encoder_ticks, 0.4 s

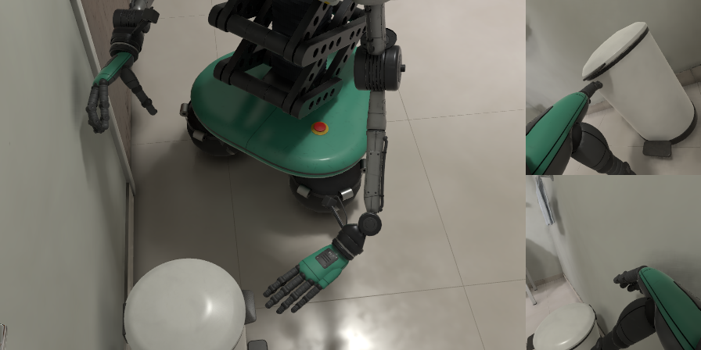R joints 3 21 -13 128 18 -25 45, 529 -73 601, 40 71 -59, 91 -24 33, 96, tips 15 -12 123, 21 106 124, 4 106 125, -13 107 122, -28 104 102. L joints 24 12 20 52 99 -42 -111, 523 344 275, 37 -14 -92, -86 32 -40, 96, tips 15 12 123, 27 -143 98, 4 -152 103, -17 -136 107, -33 -115 95. Torso joints 35. Camera 1075 624 1559, -49 -33 -81, -56 83 0
2085,2285,1894,3503,2257,1764,2559,96,15,-12,123,21,106,124,4,106,125,-13,107,122,-28,104,102,2320,2186,2275,2642,3178,1574,780,96,15,12,123,27,-143,98,4,-152,103,-17,-136,107,-33,-115,95,35

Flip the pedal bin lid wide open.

2085,2285,1894,3503,2257,1765,2559,96,15,-12,123,21,106,124,4,106,125,-13,107,122,-28,104,102,2382,2170,2257,2589,3155,1620,783,96,15,12,123,26,-143,98,4,-152,104,-17,-136,107,-33,-115,94,35
